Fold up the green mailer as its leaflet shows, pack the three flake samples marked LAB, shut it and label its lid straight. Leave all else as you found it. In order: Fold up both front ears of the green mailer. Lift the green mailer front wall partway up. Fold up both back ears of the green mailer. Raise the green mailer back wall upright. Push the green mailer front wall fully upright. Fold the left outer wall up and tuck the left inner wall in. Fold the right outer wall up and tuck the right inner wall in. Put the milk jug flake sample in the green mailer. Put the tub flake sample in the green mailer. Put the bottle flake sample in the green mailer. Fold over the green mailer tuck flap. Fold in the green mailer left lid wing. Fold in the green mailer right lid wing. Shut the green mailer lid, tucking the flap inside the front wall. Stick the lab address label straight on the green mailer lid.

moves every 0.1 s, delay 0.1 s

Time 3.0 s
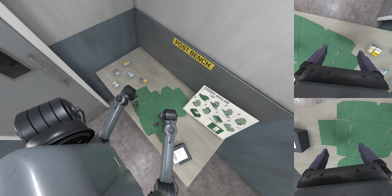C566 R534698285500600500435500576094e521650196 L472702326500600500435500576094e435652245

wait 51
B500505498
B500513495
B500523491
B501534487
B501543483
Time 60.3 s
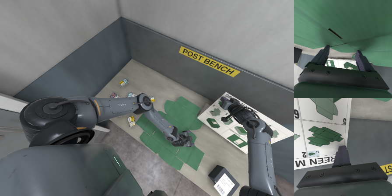C566 R638661321519564574403500524000e588603204 L591717257570570510486500599081e493626296

R507490514
R497500500
R487509485
R480519474e509531455
R476528470
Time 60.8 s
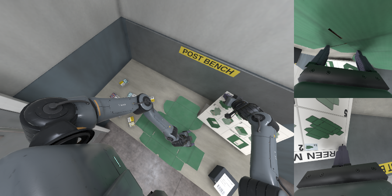C566 R639658323519564574403500524000e587601207 L591717257570570510486500599080e493626296

R482524478
R500502501
R513487518
R516484523
R514486520
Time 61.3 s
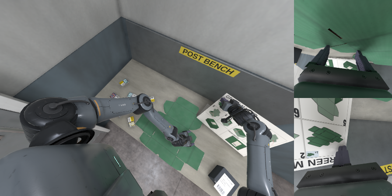C566 R638662319519564575403500524000e588606202 L591717257570570510486500599080e493626296

R511488517
R503495508
R491505493
R481518477e510532459
R477521472e507534455
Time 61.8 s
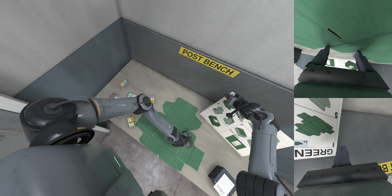C566 R642658324519564575403500524000e585600211 L591717257570570510486500599080e493626296

R475524472e503529457
R480521477
R488512488
R494504497
hold
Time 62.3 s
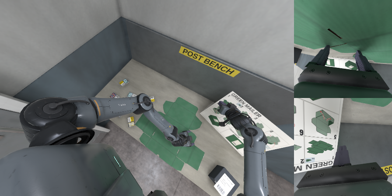C566 R633666313519564575403501524000e587612193 L591717257570570510486500599080e493626296

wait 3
R495504498
hold
hold
R496505496500501500500 L485523495
R496512487500504500500 L490516496499502504500
R497520477500507500500 L495507497500501502500
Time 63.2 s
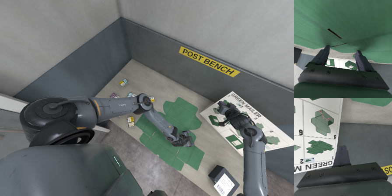C566 R633667313520564575403501525000e587613193 L591717257570571510486500599080e493626296

R499529467501510500500 L498499497500501501500e503496501
R502533461502513499500 L500490498500500501460e504493505
R507535458502515499500 L503483501e502492509
R513535459502515499500 L502482501499500500460e500493510
R518535461502515499500 L501488501
